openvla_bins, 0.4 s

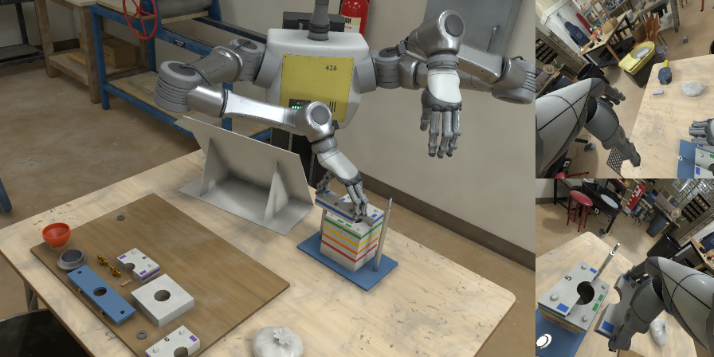R 191 62 1308, -6 85 52, 72 40 -56, 104, tips 8 -17 129, 25 115 134, 7 113 135, -11 114 131. L 355 -91 1117, -5 85 53, -2 -53 85, 104, tips 9 10 133, 25 -112 135, 6 -113 135, -11 -113 131. Base. Camera 953, 6 -85 -52

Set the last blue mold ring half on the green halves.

152 130 154 128 128 128 247 128 128 128 128 128 128 128 128 128 128 127 128 129 128 128 128 128 128 255 128 128 128 128 128 128 128 128 128 128 128 128 128 128 128
